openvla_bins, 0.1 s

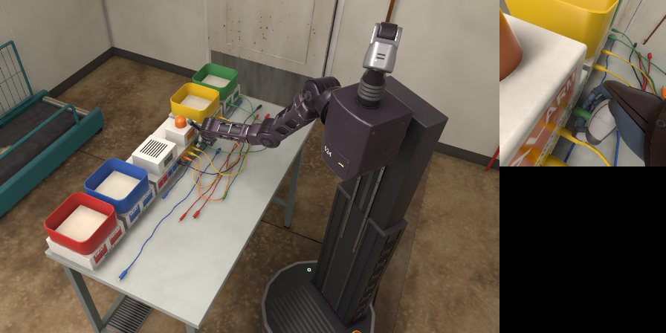R -214 -90 1844, -50 63 59, 39 -44 81, 8, tips 13 24 90, 15 52 92, 5 38 53, -9 36 47, -19 35 43. Base. Camera 1262, 4 -71 -70

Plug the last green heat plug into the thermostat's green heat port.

131 129 127 127 129 127 46 128 128 128 128 127 129 128 128 128 128 130 129 127 129 127 128 128 128
